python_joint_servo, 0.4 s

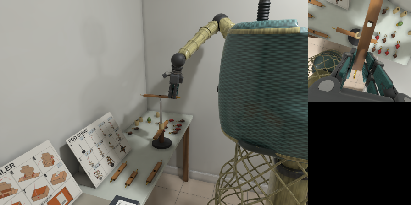R joints 131 58 38 139 80 65 71, 527 -264 378, 18 -6 -98, 10 -99 8, 25. Torso joints 811. Base. Camera 49 1016 803, 41 -85 -33, -91 -42 -4
arm.servo_j([2.287, 1.005, 0.660, 2.433, 1.396, 1.135, 1.237])
arm.gripper.move(0.025)
torso.move(0.811)
base.move(0.000, 0.000, 0.000)

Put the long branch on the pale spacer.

arm.servo_j([2.233, 0.997, 0.657, 2.440, 1.334, 1.119, 1.279])
arm.gripper.move(0.000)
